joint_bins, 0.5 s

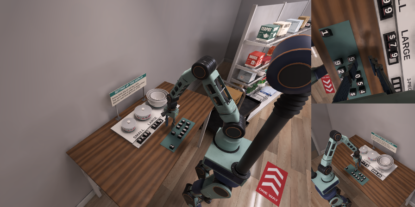R joints -10 33 -18 121 21 28 -113, 439 -35 72, 1 0 -100, 100 0 1, 41. Torso joints 406. Base. Camera 50 694 944, 46 -63 -62, -81 -59 1

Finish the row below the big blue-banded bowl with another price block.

127 117 131 153 127 113 128 76 128 128 128 128
